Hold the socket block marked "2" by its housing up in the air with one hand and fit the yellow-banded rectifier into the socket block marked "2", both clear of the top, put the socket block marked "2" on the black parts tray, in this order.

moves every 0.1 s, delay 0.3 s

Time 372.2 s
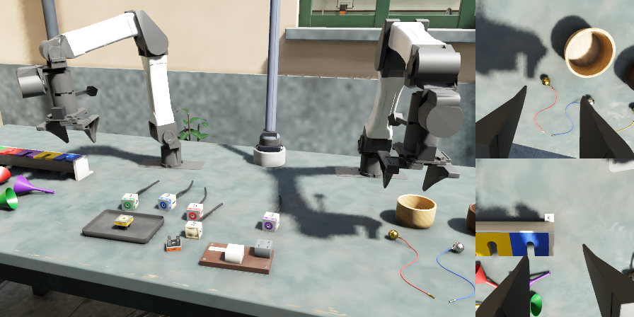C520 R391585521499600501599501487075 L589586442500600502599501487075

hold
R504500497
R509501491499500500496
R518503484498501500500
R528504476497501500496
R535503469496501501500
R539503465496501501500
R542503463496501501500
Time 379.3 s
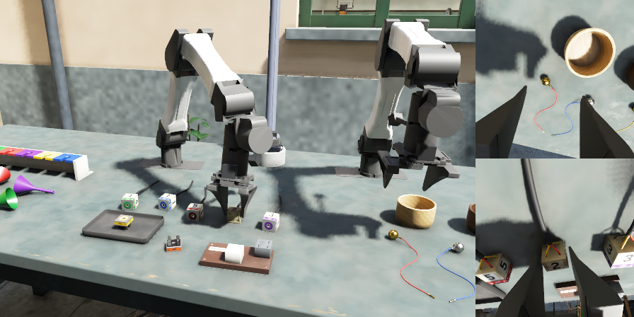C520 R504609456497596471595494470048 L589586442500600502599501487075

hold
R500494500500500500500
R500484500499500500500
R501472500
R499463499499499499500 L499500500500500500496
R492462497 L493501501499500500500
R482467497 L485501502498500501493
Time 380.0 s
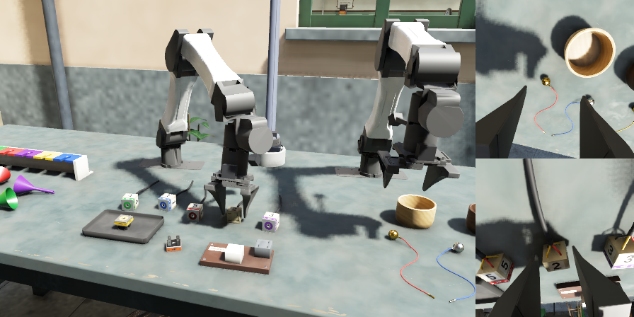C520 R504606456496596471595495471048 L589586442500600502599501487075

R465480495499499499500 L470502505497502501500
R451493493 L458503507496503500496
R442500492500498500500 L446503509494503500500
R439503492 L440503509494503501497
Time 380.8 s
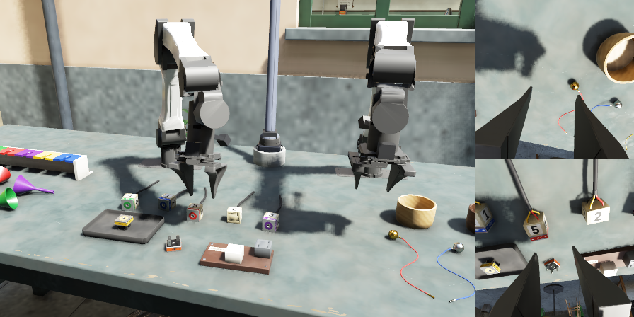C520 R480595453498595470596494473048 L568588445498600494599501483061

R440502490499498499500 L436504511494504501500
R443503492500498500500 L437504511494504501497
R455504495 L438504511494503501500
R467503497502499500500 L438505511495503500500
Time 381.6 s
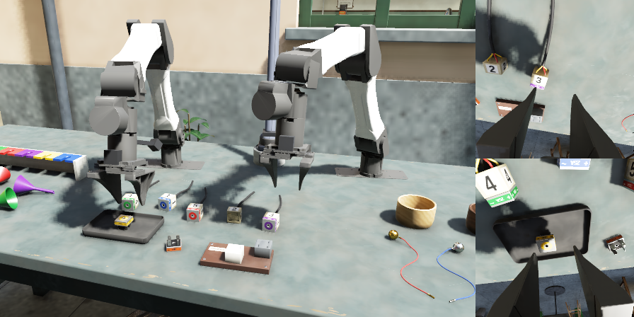C520 R444597448499596471597494478051 L522591453495598480597500474050

R500500500 L470511505
L479509504
L488506503
L494503501499500500500
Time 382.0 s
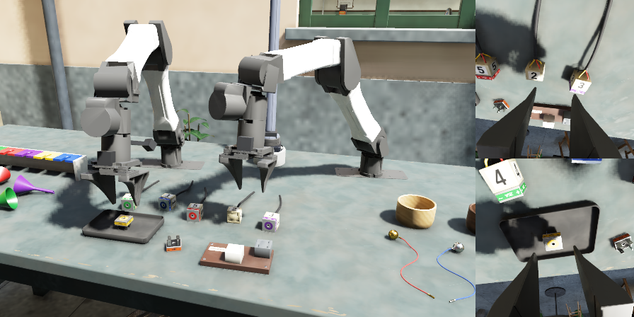C520 R443597448499596471597494477051 L508594455493597476596500471050

hold
L499502500500500500500
hold
hold
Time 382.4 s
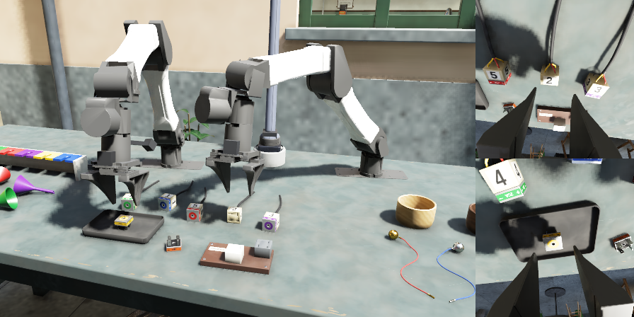C520 R443597448499596471597494477051 L504595456493597475596499470050

R500505499500501500500 L498507500500498500500
R499510498500502501500 L496513498500495500500
R498516496499504502500 L493522498500493500500
R497520496499505502500 L494528497500491499500
R497522497500504502500 L495531497500492499500
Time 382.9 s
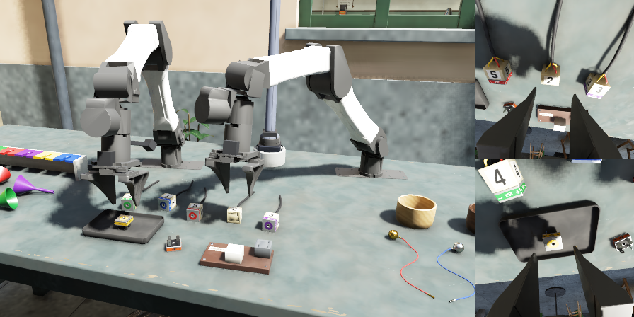C520 R443598447498595470597495477051 L503596455493596475596500473050

R498521498500503501500 L497528498500494499500
R499517499 L498521500500497500500
R501512500 L499515501
hold
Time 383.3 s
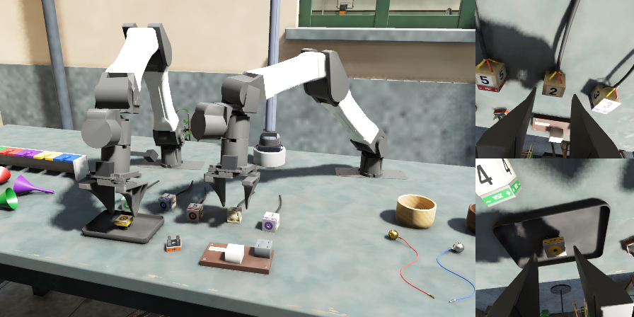C520 R441605446495595469596496471051 L501606454496596474598500482050

R500505501
hold
R500504501501500500460 L500502501500500500460
R500503501501500500460 L500502501500500500460
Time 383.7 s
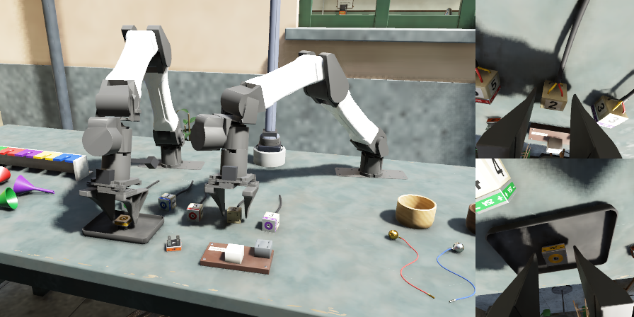C520 R442607445495595469596496472051 L501608454496597474598500482050

R501503501501500501460 L499501501500500500463
R501503501501500501472
hold
L499500501
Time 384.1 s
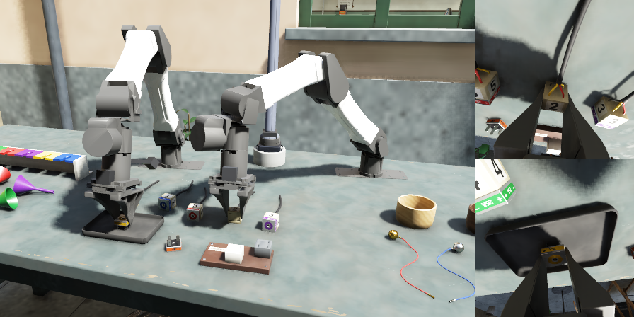C520 R442607446495595469596496472028 L501609454496597474598500483030

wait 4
R500493500500500500500 L500492500499500501500
R501482500499500500500 L500483501
R505470500498498499500 L501474503498503501500
R508461500497496498500 L503468502496505502500
R515459502496494496500 L501466502491508504500
R521462505495492494500 L501468503488511506500
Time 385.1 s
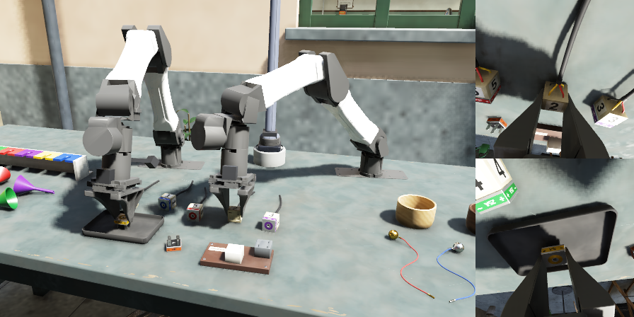C520 R442604446495595470596496472028 L501607454495596474598500482030

R525467509495490493500 L501473504485514507500
R527469510495489492500 L503478504485515507500
R529469510495488492500 L504481504484515506500
R530469510494488492500 L505481504484515506500
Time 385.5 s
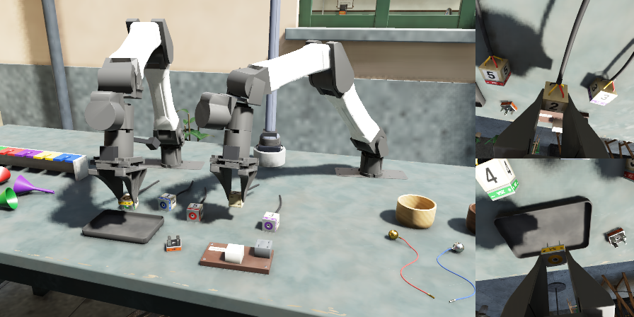C520 R447592448502594466597490479028 L502596455488593465596502472030

R530468510494488492500 L504480504484515506500
R529468510494488492500 L504479505484515506500
R530469511494488491500 L503479506484516507500
R529470512494488491500 L502479507485516507500
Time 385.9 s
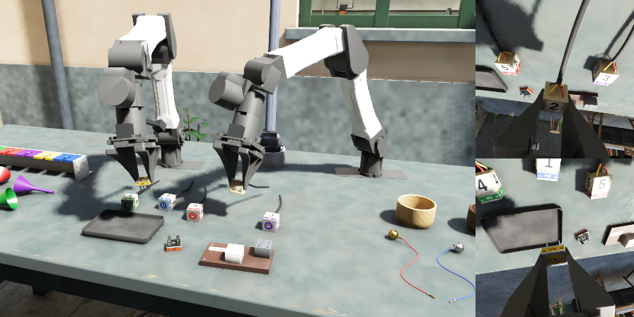C520 R458581451518591462598479495028 L503590457471583452588503453030

R529469512494488492500 L502480506485516507500
R529468512494488492500 L503480506484516507500
R529468512494488492500 L504480506484516507500
R529469513495488491500 L504479506484516506500
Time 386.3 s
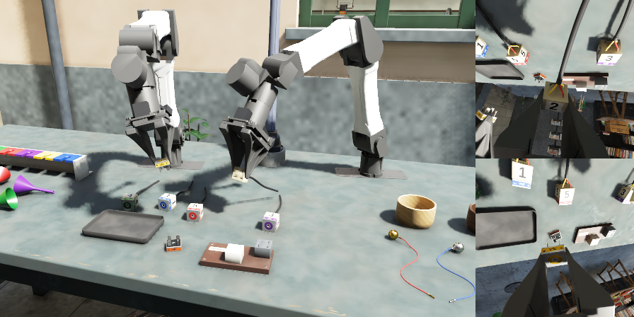C520 R467573455530587460595470508028 L504584458458572445579500439030

R528469512495489491500 L503479505484516507500
R529469512495489491500 L504479505484515507500
R529468512494488491500 L504480507484516507500
R529468512494488492500 L504479507483515507500
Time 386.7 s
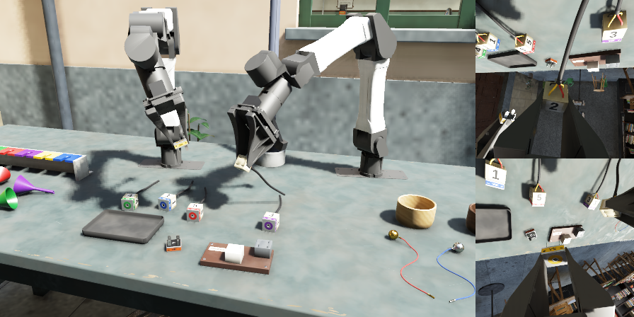C520 R478562460546580461589461524028 L506577460441556443565492424030

R528468512494488492500 L504479506483515507500
R528469512494488492500 L505479505484515507500
R527477511495490492500 L504480505484515507500
R527486509496492493500 L504481506485514506500
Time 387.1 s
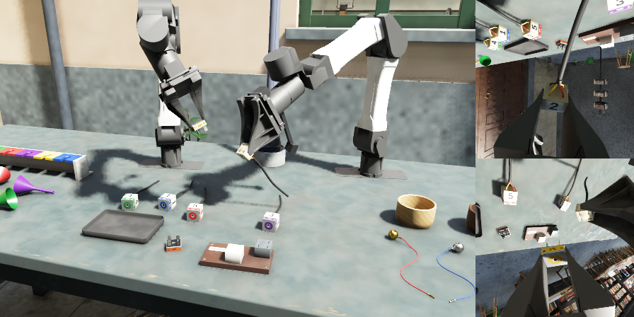C520 R487553463557574463582455536028 L507572462428543445553483417030

R524499504497495495500 L503484505488511505500
R521510501 L503487503491508504500
R516515500499498499500 L502491501494505503500
R511513499
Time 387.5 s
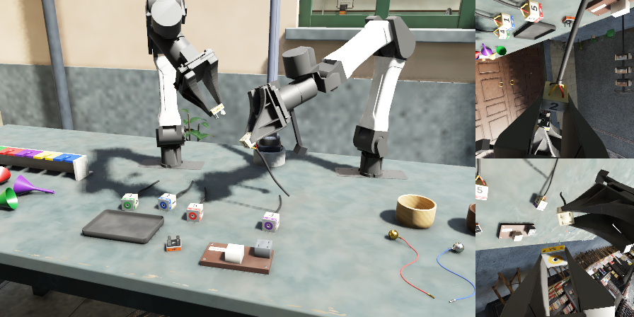C520 R496547466566567467573451547028 L509566464417528453540471413030

R507507499 L500496500
R503502500
hold
hold
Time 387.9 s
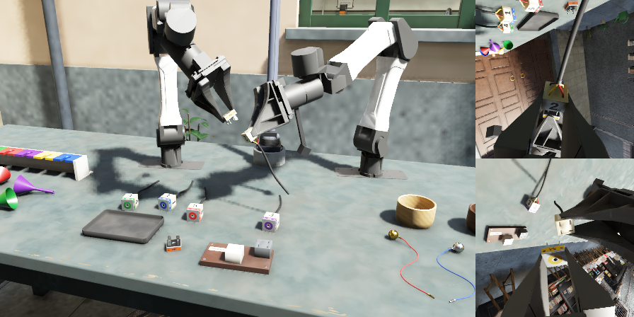C520 R501552466568566468572451549028 L509564465413524456535467412030

R505501503
R509502505
R513504507500500499500
R515505507
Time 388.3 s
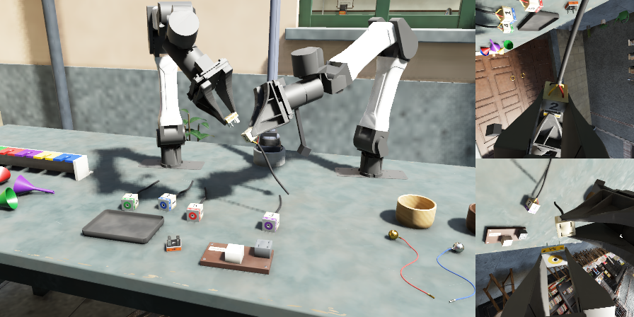C520 R502553466568566468572451549028 L509564465414524456536467412030

R515505507500501499500
R513504506
R509502504
hold
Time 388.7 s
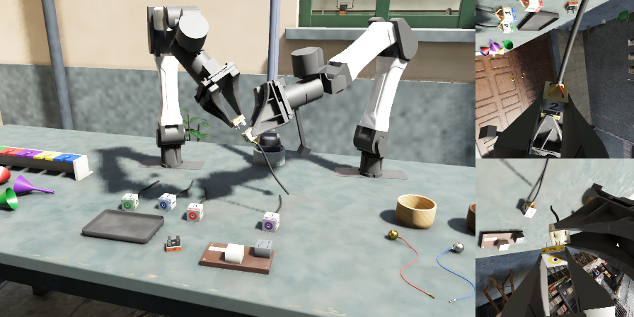C520 R506555468568566468572450548028 L509564465414524456536467412030

hold
R500498500499500499500
hold
hold
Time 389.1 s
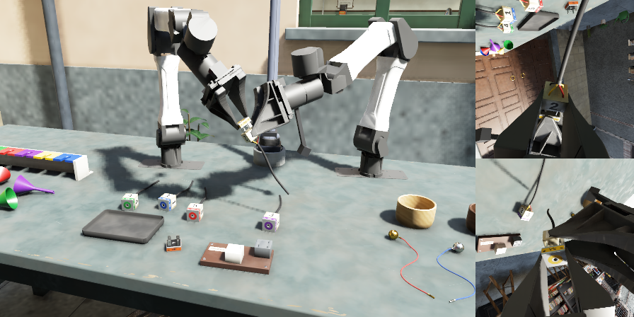C520 R508556469568566468572449548028 L509564465414524456536467412030

R502498501
R502499500500501499500
R502499500
R503499500
R503500500
R503502500
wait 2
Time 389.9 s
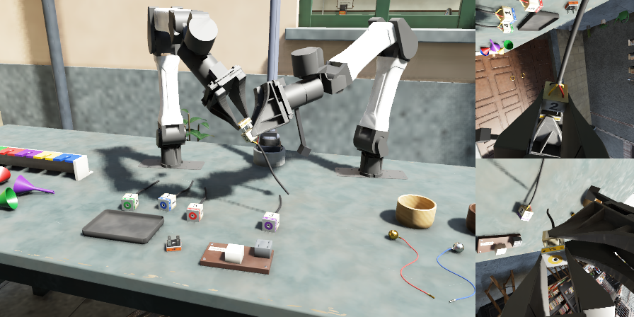C520 R509556469568566468572449547028 L509564465414524456536467412030

hold
R502504503501499500500 L495482501496502506500
R503508505503499501500 L491468502494503510500
R503512506505498501500 L488453501491504514500
R503515508506498502500 L484441501488505518500
R503515508 L484438501488505519500
L485441501488504518500
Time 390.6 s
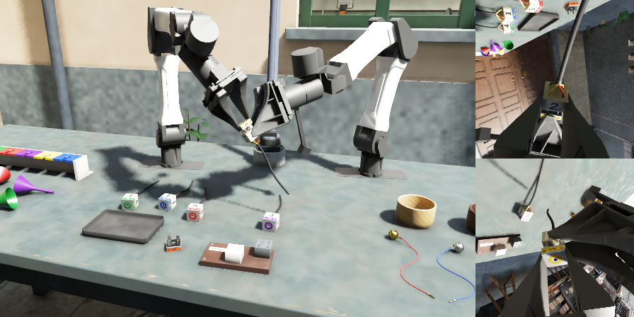C520 R509557469568566468572449547028 L509564466413524457535468412030

R503511506505498501500 L487454500491503514500
R502507504503499501500 L491469499494502509500
R502503502501499500500 L495484499497501505500
R501500501500499499500 L499496499499500501500
R502499501 L500498499500500500500
L499498500
hold
hold
R502499501500499499520
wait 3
R500497501500499499504 L499499500501500500500
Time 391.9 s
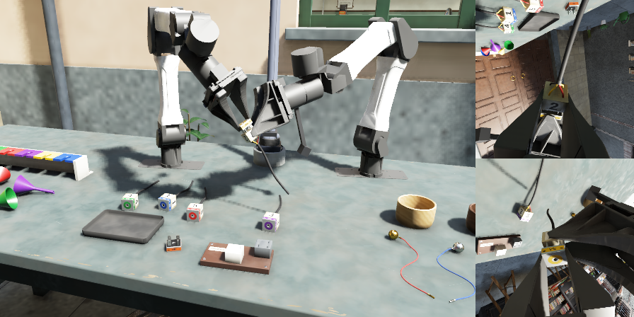C520 R509557469568566467572449546048 L509564465414525456535468412030

R496494501502499499500 L497500500505501499500
R492490502500498500503 L496499500510501499500
R486485501497497500500 L494497500515501498500
R485488501491496502500 L495496500517501498500
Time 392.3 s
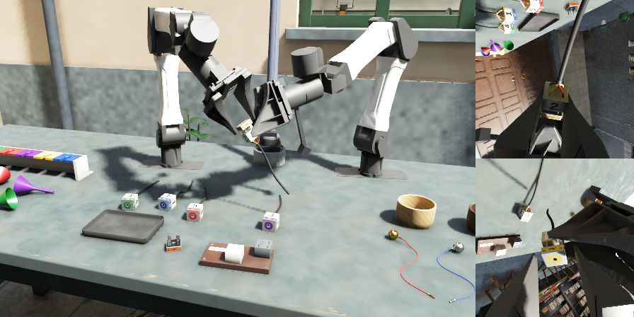C520 R509556469568566468572448547052 L509565465414526457535468412030

R486494503486495504500 L495495499517501498500
R489499507482494505505 L495496500516501498500
R489502509479495505500 L495496500515501498500
R490503510479494505500 L495497500514501498500
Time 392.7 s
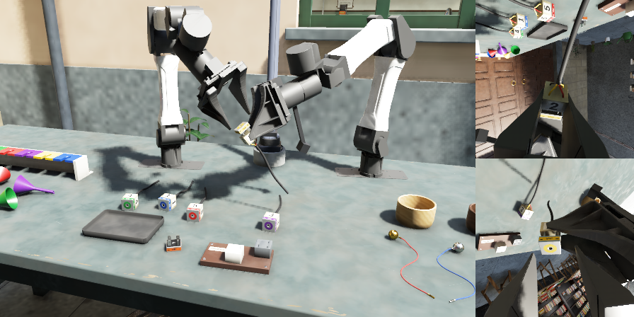C520 R505553469568565467571452552055 L508566466414537463533483407030

R492502510478494505500 L495496499514501498500
R493501508478494506500 L495496498514501498500
R495501506478494505500 L495496499514501498500
R497501503478494505500 L495497499514501498500
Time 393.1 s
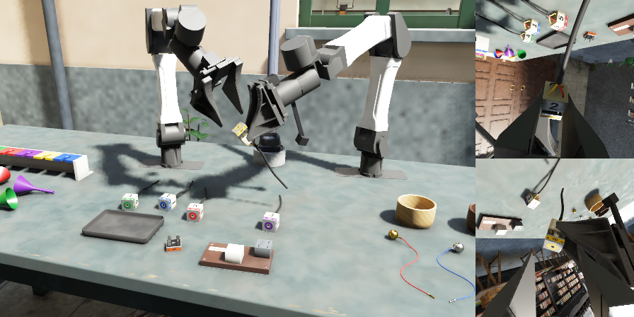C520 R501553473567560457569470566060 L507566466416547472531500405030

R498502501478494505500 L495497499513501498500
R500502500478494504500 L495497498513501498500
R502502500478494504500 L495497499514501498500
R503503500478494504500 L495497499514500498500
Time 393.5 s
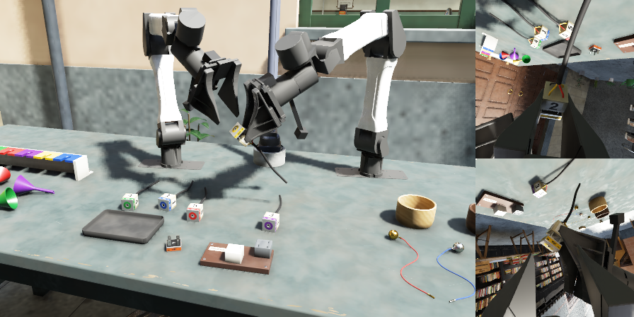C520 R500553474567552447565493575060 L506567466418554482530515406030

R504503500478494504500 L495497500514500498500
R504503500481495503500 L496497500512501499500
R504503500485496503500 L496497500510501500500
R503502500490497502500 L497497499506501500500
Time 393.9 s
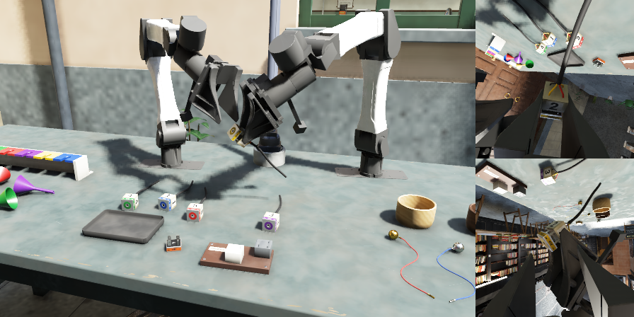C520 R500554474569539439559519579060 L504567467420560493531531410030

R502501500
L498497499
L498497499501500501500
hold
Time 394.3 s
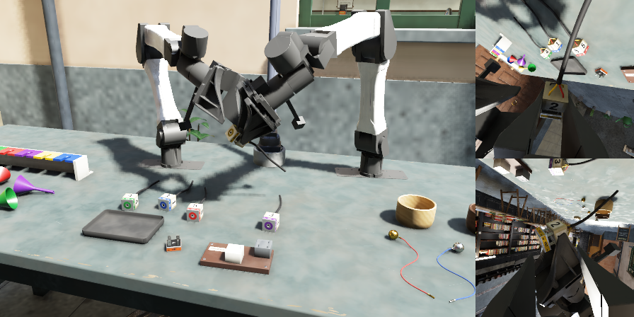C520 R502555474571533437555531578060 L504567467421562499531538413030

hold
R501503498500500499500 L499497499
R502507495501501498500
R504510492501501498500
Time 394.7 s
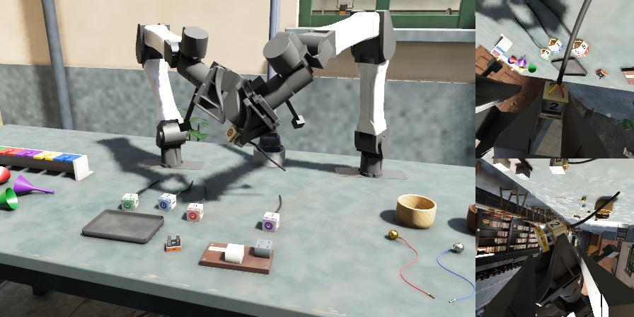C520 R502555474571533437555531578060 L503567467421562500531538413030

R505512489501502498500
R506511489500501498500
R507510490
R506508492
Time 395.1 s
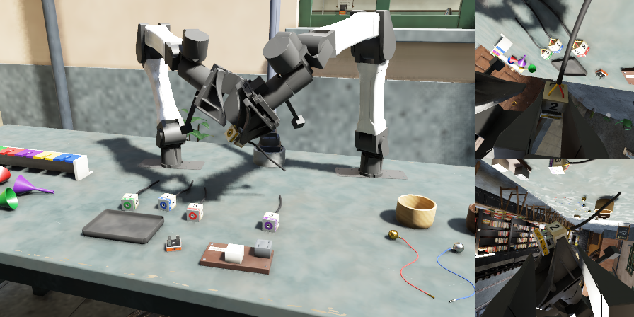C520 R502557473571532437556529577060 L503567467421562500531538413030

R505506494
R503505497
hold
R501503500
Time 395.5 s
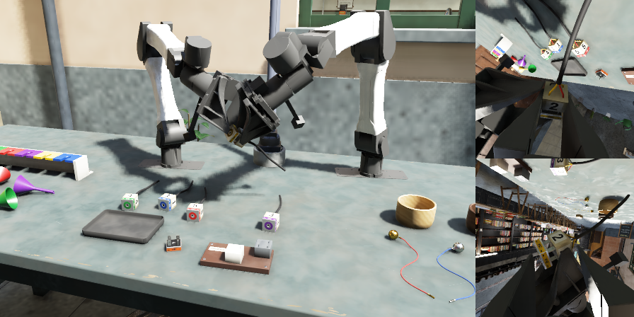C520 R504560469570531436557529577060 L503567467421562500531538413030

hold
R501502500501500500460
R501503500501500500460
R501502500501500500460
R499501499501501500460
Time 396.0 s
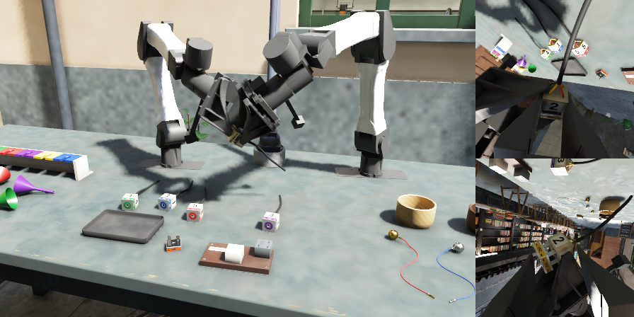C520 R505561469571531436557529577060 L503567467421562500531538413030

R498501498502502499461
hold
hold
hold
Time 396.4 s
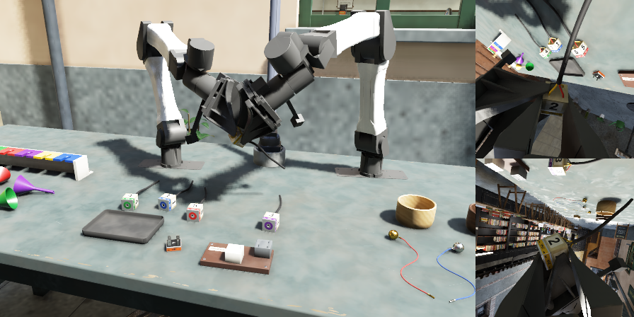C520 R506561469572531437555531578038 L504567467422562499534542416030

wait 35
R498502498503503498500
hold
hold
hold
hold
hold
hold
R498501499502503498500
R498500500500506498500
R497498503497510498500
R498498504494514499500
R498499505492516499500
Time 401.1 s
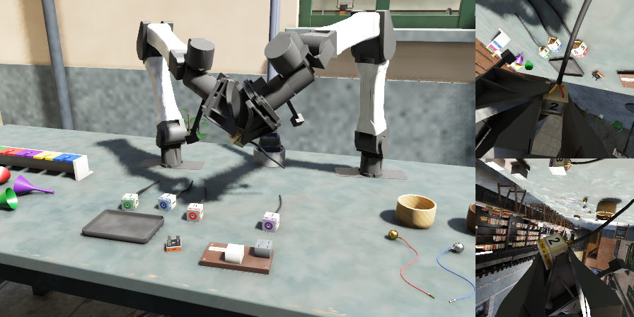C520 R506560469571530436555532577037 L504567466422562499535542416029

R499500505492516499500
R499500504493513499500
R499501504496508500500
R499501503498504500500
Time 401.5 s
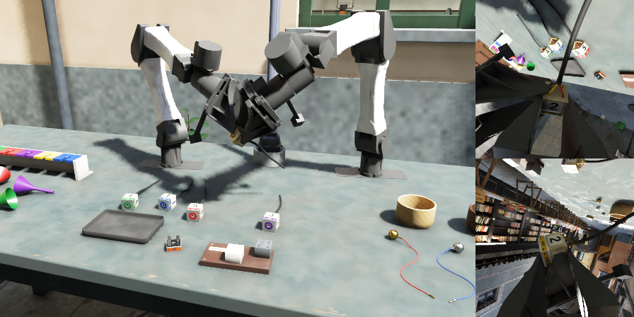C520 R506560471560523423566541563034 L503566467421561500533542415030

hold
hold
hold
hold
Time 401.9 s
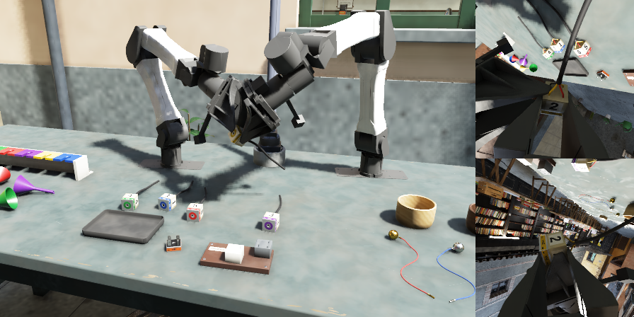C520 R506560471554520418570543557033 L503566467421561501530541414030

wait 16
L500499497498499500516
hold
hold
hold
hold
L501495501
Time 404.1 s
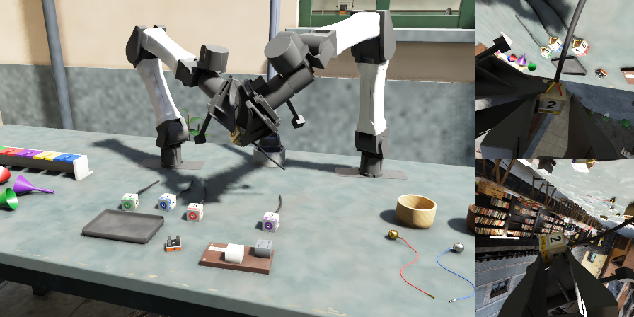C520 R506560471554520418570543557033 L503566466421561500531539413046

L504488501500501502510
R498501501500500499500 L510482502
R496503502 L518478499500501502521
R491507501502501498500 L530480496500501501500
R484511497505504498500 L541486495500500500507
R478512492509508497500 L547490495
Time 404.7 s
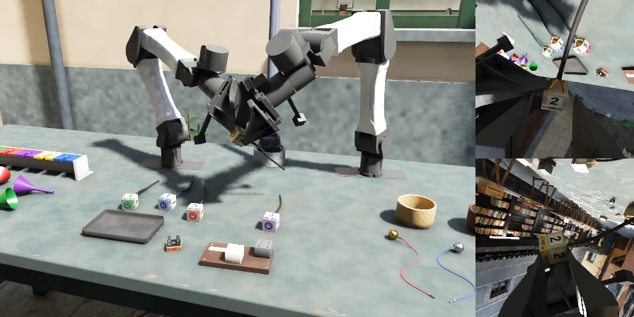C520 R505561472554521419570543557033 L506562467420560501530540413068

R475510488513511496500 L549492496
R473507485515513495500 L544494497501501500500
R471505483515514495500 L535496499
R471505483515514495500 L522498500
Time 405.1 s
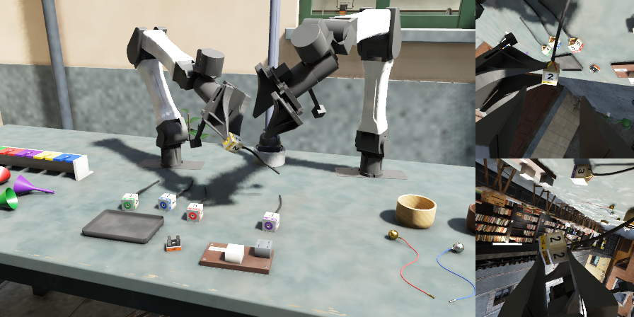C520 R499566471550527418574537557033 L519559464420560500530540413075

R471507484515514495500 L512498501
R471508485516515495500 L505498501500500501500
R469509485516515495500
R469508485516515495500
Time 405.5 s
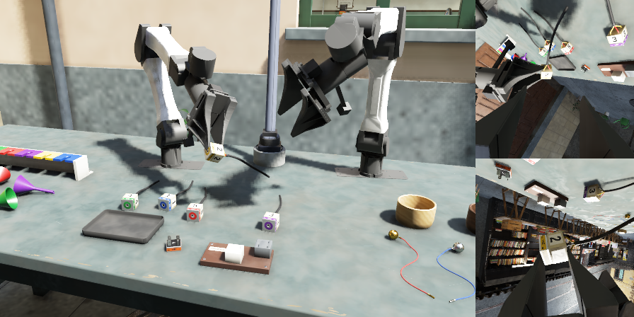C520 R489570465538541417584523550033 L530558463421561502530541414075

R470508486516514495500
R471509486516514495500
R471509486516514495500
R471510485516514495500
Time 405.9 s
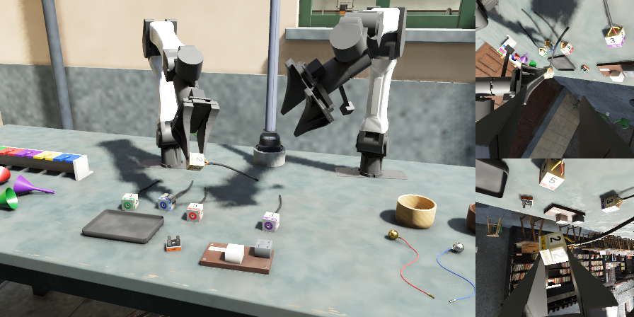C520 R477575460525558423593507536033 L530558463420560501530541414075

R471510485516515495500
R472510485516515495500
R472510486517514495500
R472510486517514495500
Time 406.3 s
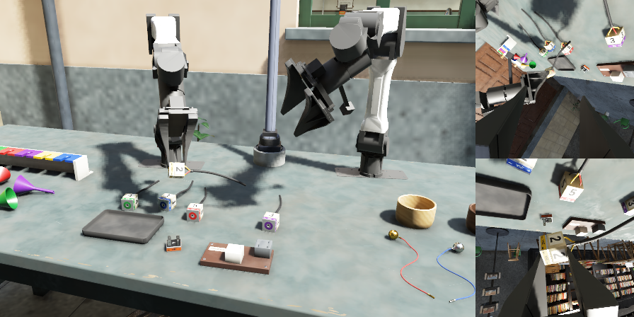C520 R468578457517570431597498523033 L530558463420560501530541414075

R471510486517514496500
R471510487517514496500
R471510487517514495500
R472512488516514495500
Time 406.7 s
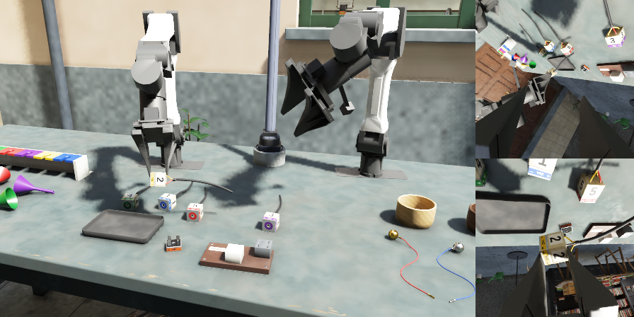C520 R459583452511582444599490504032 L530558463420560501530541414075

R472514488515513496500
R473519491512510497500
R475526494509507497500
R480528498
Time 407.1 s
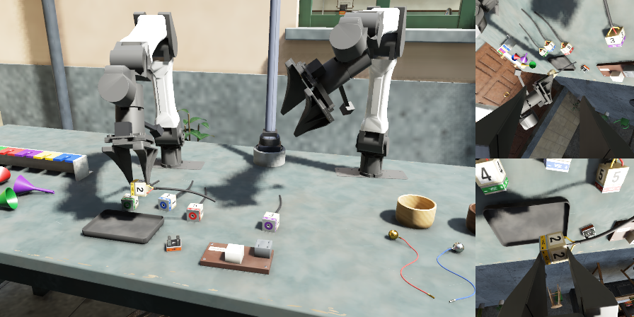C520 R447588448506592462598486483032 L530558463420560501530541414075

R485523499503502499500
R491514499
hold
R499504500
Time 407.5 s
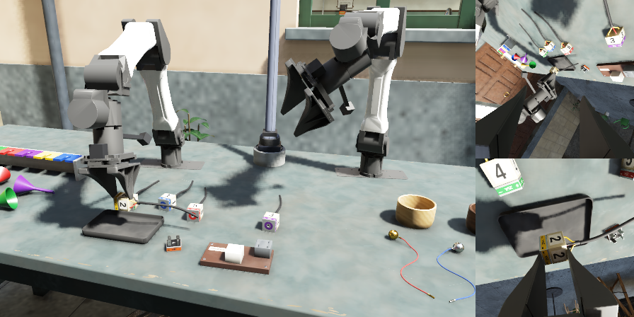C520 R440596447506595469596486476032 L530558463420560501530541414075

hold
hold
hold
hold
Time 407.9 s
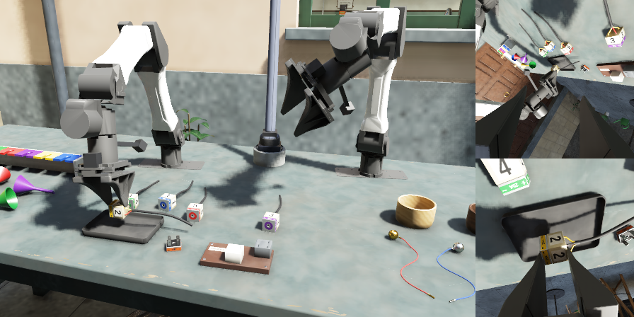C520 R439597446506595469596486476032 L530558463420560501530541414075

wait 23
R499506501
R499510501501501500500
R499514501501502501500
R498516501
R498516501
R500514500500501500500
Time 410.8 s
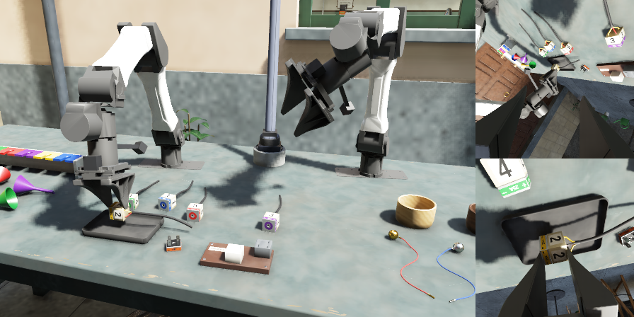C520 R439600447505595470596487475032 L530558463420560501530541414075

R499511500
R500508499
hold
hold
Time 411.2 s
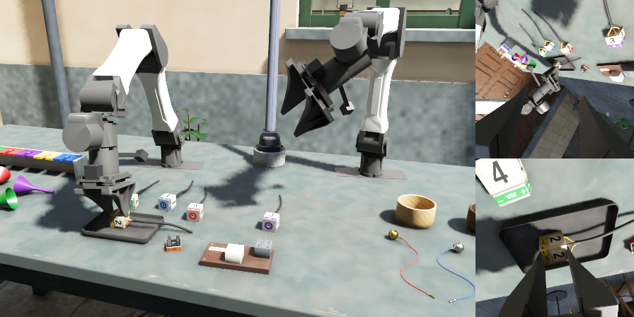C520 R438604447505595470596487474032 L530558463420560501530541414075

hold
R499506500
R499506500500501500514
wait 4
R500497502500500500500
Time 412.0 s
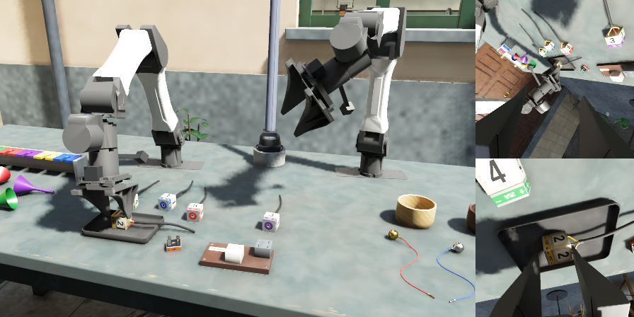C520 R438605447505595470596487474046 L530558463420560501530541414075

R500486503500500500519
R500474504500500500500
R500463503499499500527
R499453501
R499450500
